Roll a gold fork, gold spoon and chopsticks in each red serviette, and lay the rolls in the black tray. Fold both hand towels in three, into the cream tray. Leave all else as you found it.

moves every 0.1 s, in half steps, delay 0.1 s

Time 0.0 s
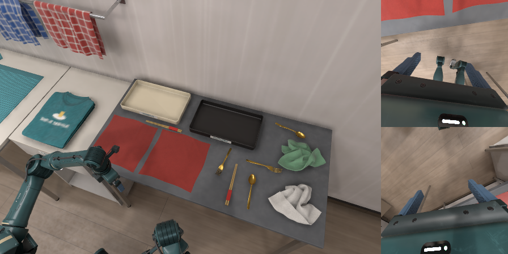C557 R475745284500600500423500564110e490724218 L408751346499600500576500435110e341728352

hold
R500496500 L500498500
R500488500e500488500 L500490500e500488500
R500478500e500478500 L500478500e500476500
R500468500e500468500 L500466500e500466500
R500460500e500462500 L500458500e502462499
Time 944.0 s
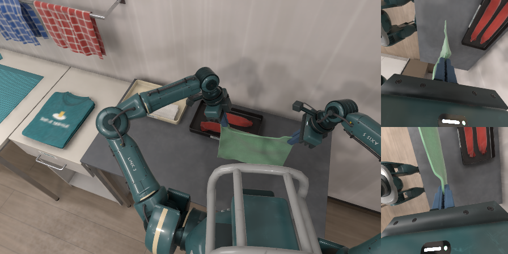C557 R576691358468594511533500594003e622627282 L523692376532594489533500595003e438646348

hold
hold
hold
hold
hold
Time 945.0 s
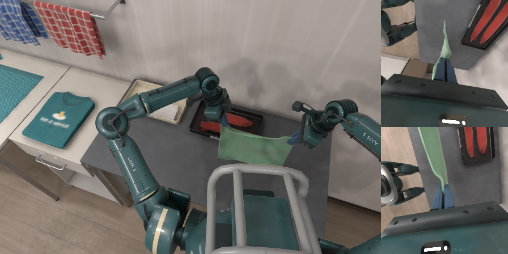C557 R576691358468594512533500595003e621627282 L523692376532594489533500595003e438646348

hold
hold
hold
hold
hold
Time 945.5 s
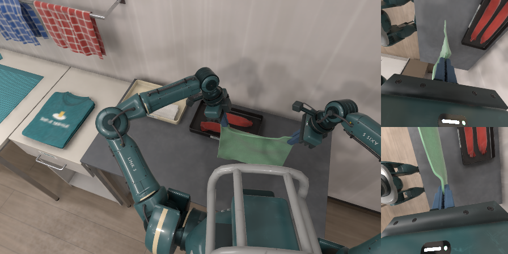C557 R576691358468594512533500595003e621627282 L523692376532594489533500595003e438646348

hold
hold
hold
hold
hold
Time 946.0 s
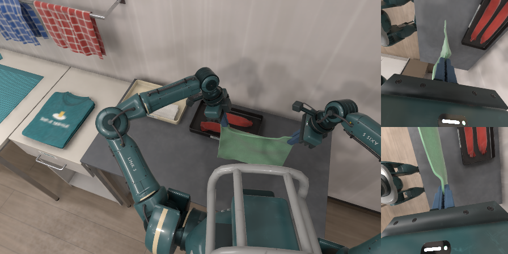C557 R576691358468594512533500595003e621627282 L523692376532594489533500595003e438646348

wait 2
R502500499 L498500501
R504500499e512510502 L496500501
R506500498e516514502 L494500502
R506500498498500501500e514512503 Le500496496
L496500501
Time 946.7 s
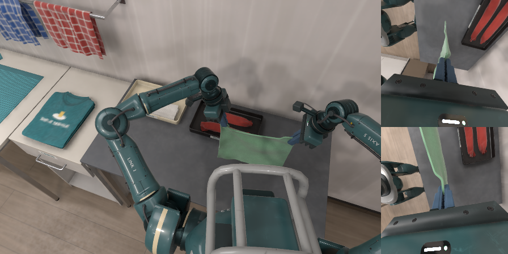C557 R576691357468594512533500595003e623629282 L522692376533594489533500595003e438647347

hold
R500500500
hold
hold
R502500499
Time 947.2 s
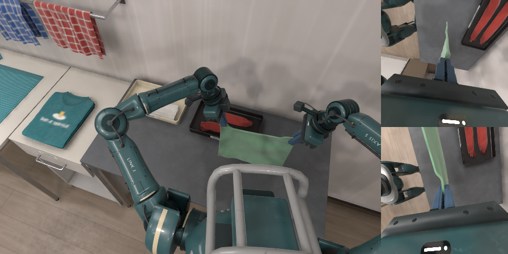C557 R577691357467594511533500595003e624629282 L522692376533594489533500595003e437646347

R504500499e509508501 L496500501
R506500498e516512502 L494500502
Re513510501
R504500499
hold
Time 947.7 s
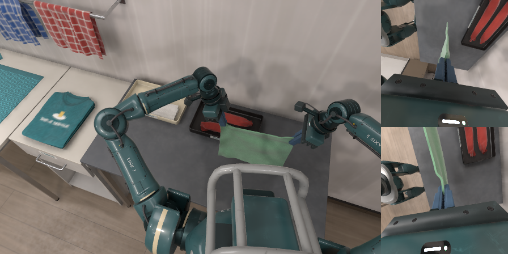C557 R577691357467594511533500595003e627631283 L521692377533594489533500595003e437646347

R502500499
hold
L498500501
hold
B500502500
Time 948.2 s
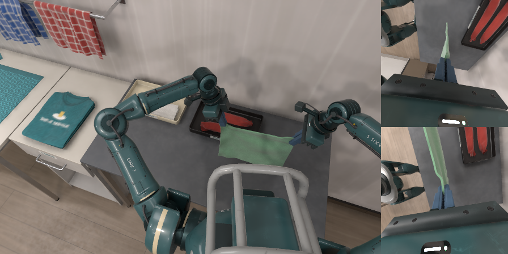C557 R577691357467594511533500595003e627631283 L521692377533594489533500595003e437646347

B501505500
B501508500
L496500501 B501510500
B501513500
B502515500
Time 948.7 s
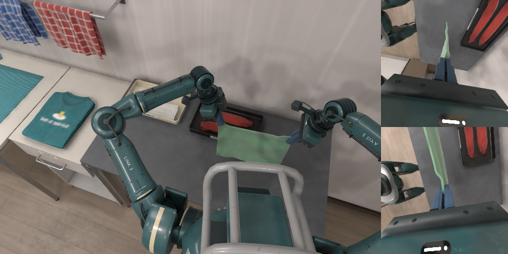C557 R574691359467594511533500595003e623631285 L518692378533594489533500595003e433646349

B502518500
B503520500
B503521500
B503523500
B503526499
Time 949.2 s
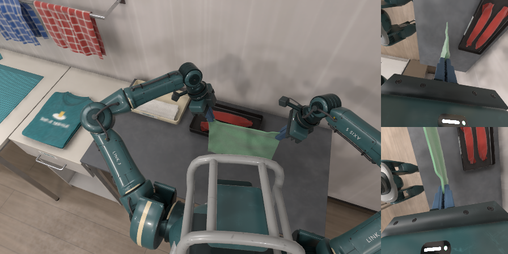C557 R564691363467594511533500595003e613631290 L508692383533594489533500595003e423646354

B503528499
B503530500
B504531500
B504532500
B504534500
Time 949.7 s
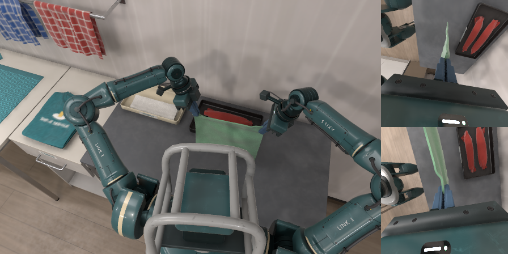C557 R552691369467594511533500594003e601631295 L496692389533594489533500594003e411646359

B504535500
B504536500
B505537500
B505538499
B505539499
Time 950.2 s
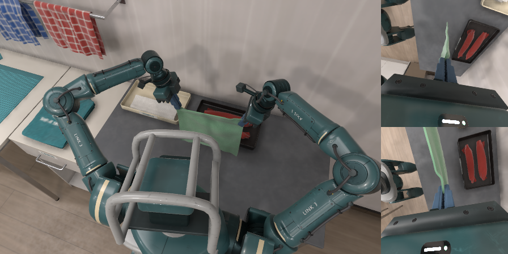C557 R534691378467594511533500594003e583631303 L478692397533594489533500594003e393646368

B504540500
B505540500
B505540500
B505539500
B505539500
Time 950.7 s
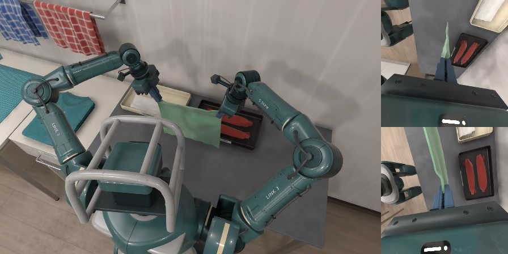C557 R514691387467594511533500594003e563631313 L458692407533594489533500594003e374646378

B505539499
B504540499
B504539500
B504537500
B505536500
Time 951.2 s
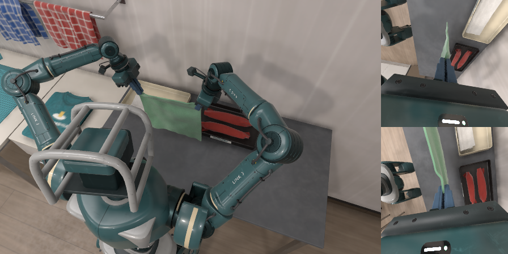C557 R493691397467594511533500594003e540631324 L437692417533594489533500594003e351646389

B505535500
B504534500
B504533500
B504531500
B503530500
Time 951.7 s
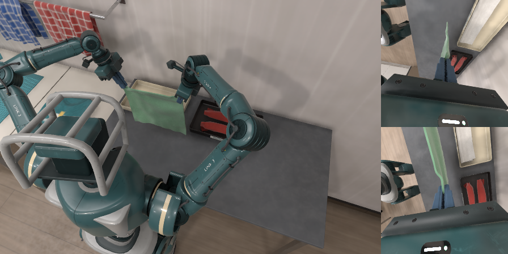C557 R477691405467594511533500594003e527631330 L421692425533594489533500594003e337646395

B503528499
B503526499
B503524500
B503522500
B503520500
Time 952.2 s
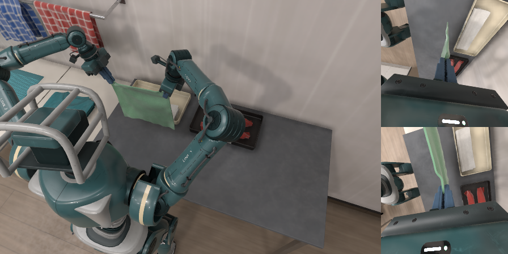C557 R464691412467594511533500594003e513631337 L408692431533594489533500594003e323646402

B502517500
B501515500
B501513500
B501510500
B501508500
